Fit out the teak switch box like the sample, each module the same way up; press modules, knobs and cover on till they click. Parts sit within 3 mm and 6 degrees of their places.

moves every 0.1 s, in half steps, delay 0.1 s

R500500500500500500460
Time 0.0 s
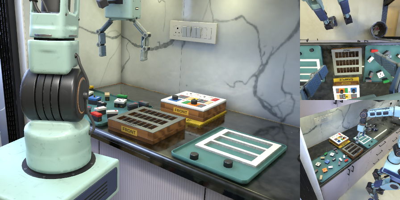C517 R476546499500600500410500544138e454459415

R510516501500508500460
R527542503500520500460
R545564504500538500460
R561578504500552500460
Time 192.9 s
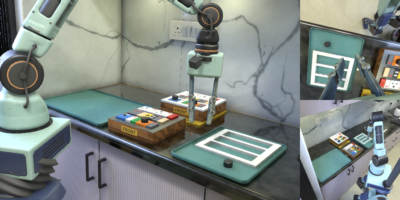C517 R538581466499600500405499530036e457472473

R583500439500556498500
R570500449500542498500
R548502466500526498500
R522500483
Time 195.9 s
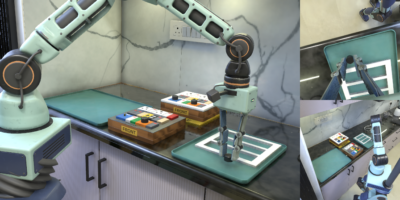C517 R553596448500600499423500563023e478488470

R462430561500464502500
R450448581500456500500
R440466595500450500500
R432480598500448502500
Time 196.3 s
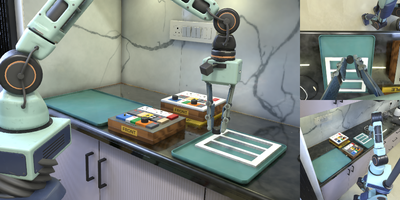C517 R544583463501600500408501538023e466478472

R428492594500446502500e442468518
R423498591500442502500
R419500587500440502500
R412500580500440502500
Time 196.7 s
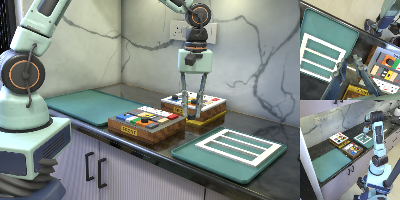C517 R528581483500600499400500496023e452470476

R405500573502442502500
R400500568502442502500
R397500560500444502500
R394500556500448502500
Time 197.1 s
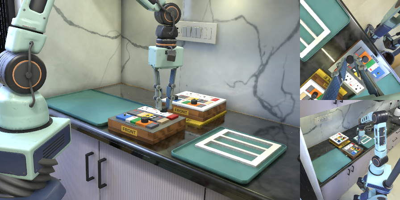C517 R507581499501600500411500454023e439464473

R396500550500454502500
R402500541500460502500
R416500533500468502500
R429500527502476502500
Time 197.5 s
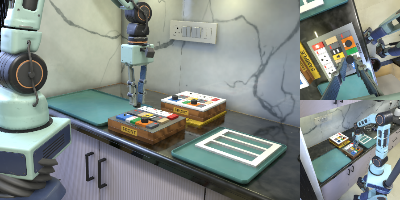C517 R485581509501600499432500427023e427460468

R450500519500484502500
R477500509
hold
hold
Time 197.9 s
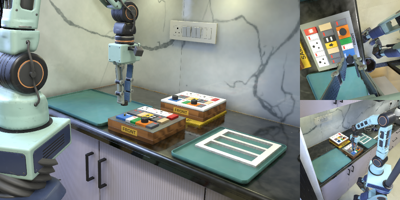C517 R476581513500600500439500421023e423459465

hold
R502510500
R504520499
R504524499
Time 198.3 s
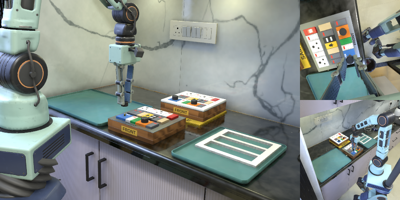C517 R476582513500600500439500421023e423460466

R502520500
R500520500
R500520500
R500518500
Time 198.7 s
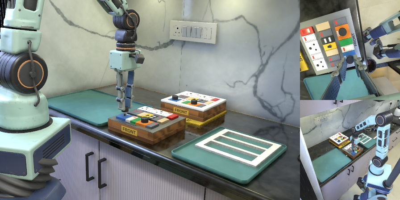C517 R477587512500600500439500421023e426460468

R498516500
R500514500
R500512500
hold
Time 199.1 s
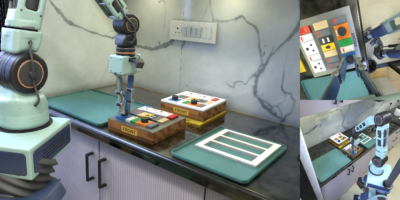C517 R477591512500600500439499421023e427461470

hold
R500514500
R500522500
R500528500
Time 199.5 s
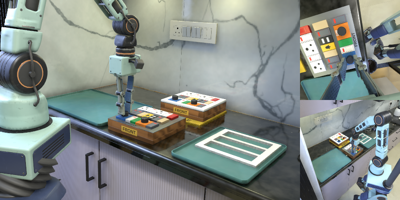C517 R477591512500600500439500421023e428461471

R502530500
R502522500
R502514500
R502512498
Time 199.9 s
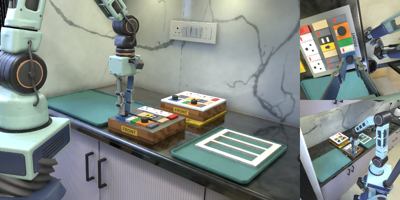C517 R477591513500600500439500421023e428461471

hold
hold
R502504500
R502500500
R502498500
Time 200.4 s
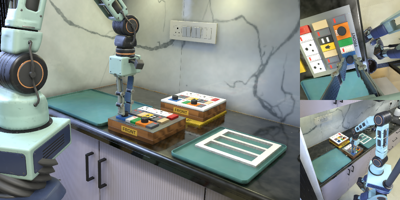C517 R477591513500600500439500421023e428461471

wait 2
R502496500500500500540
R502496500500500500540
R500498500500500500540
R500502500500500500540
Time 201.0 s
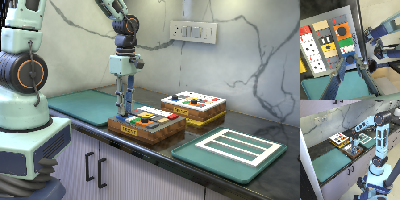C517 R477590512500600500439500421034e427461470

R500500500500500500535
hold
R500500500
hold
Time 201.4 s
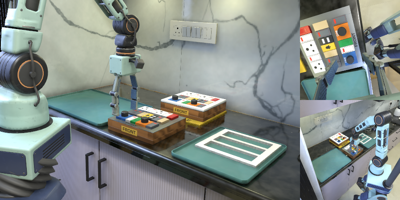C517 R477590512500600500439500421082e427461470

R504486497500504500500
R512458496500514500500
R535448487500534500500
R568464477500558502500
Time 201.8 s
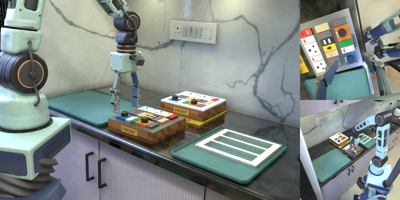C517 R478586512500600500435500424082e426460468

R589482470500576502500
R593494468500584500500
R589498468500588500500
R583500471500588500500
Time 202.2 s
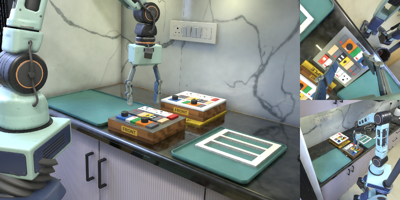C517 R495581506499600501405500467082e431462471

R583502473498590500500
R579502474498588498500
R575500474500586498500
R577498474500588498500
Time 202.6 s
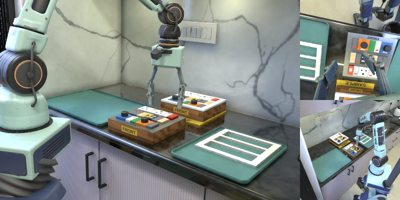C517 R513581500499600500405499533082e441466477

R575500474500586500500
R576502476500588498500
R577500474500588498500
R577500472500588500500
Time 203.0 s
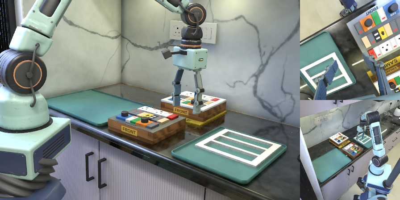C517 R530581494499600500446499584082e451472483

R581500471500588500500
R587500470500590498500
R589500468500586498500
R590500466500582498500
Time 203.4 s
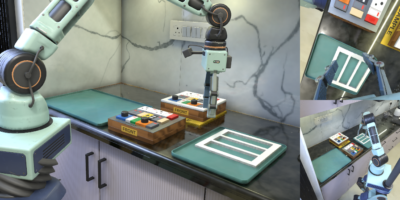C517 R547581488499600500510500599082e464483488

R585502469500570498500
R573502474500556498500
R552500481500536498500
R523500493500516498500
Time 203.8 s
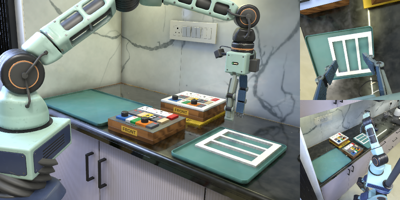C517 R566581481499600500560501580082e479497487

hold
hold
R500500500
R502512498
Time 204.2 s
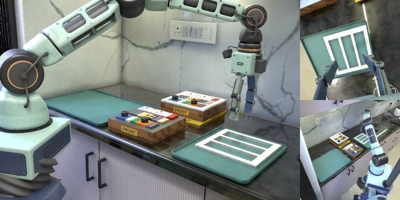C517 R568581480500600500566500575082e481500486

R502534498e507516509
R502550500
R500554500500500502500
R500552500
